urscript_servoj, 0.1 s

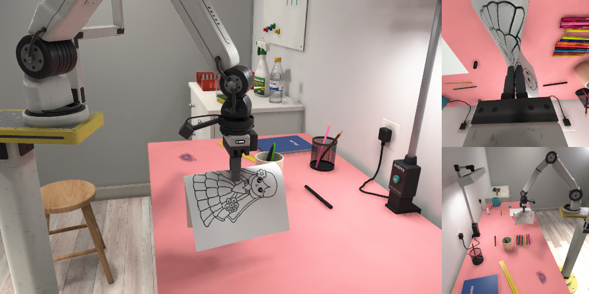R joints 13 35 112 0 32 -28, 515 -90 188, 0 0 -100, -26 97 0, 2. Camera 529 -781 502, -6 94 -35, 100 6 1
servoj([0.2204, 0.6178, 1.9588, 0.0053, 0.5671, -0.4892])
rq_move(248)

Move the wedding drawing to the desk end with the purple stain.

servoj([0.2172, 0.6006, 1.9898, 0.0929, 0.5781, -0.5512])
rq_move(235)
